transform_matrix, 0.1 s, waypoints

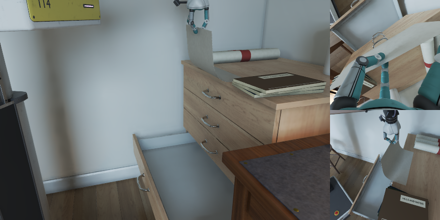R 362 682 1044, -1 21 -98, 56 81 17, 71, tips 0 -9 147, 97 56 127, -8 5 147. Camera 462 -471 1100, -20 91 -35, 98 21 -2
matrix: -0.830 0.558 -0.009 0.362 0.544 0.813 0.208 0.682 0.123 0.168 -0.978 1.044; gripper: 0.071; thumb: 0.000 -0.009 0.147; index: 0.097 0.056 0.127; middle: -0.008 0.005 0.147

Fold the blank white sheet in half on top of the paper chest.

matrix: -0.831 0.556 0.001 0.362 0.543 0.812 0.213 0.682 0.118 0.178 -0.977 1.043; gripper: 0.070; thumb: 0.000 -0.008 0.147; middle: -0.006 0.004 0.146
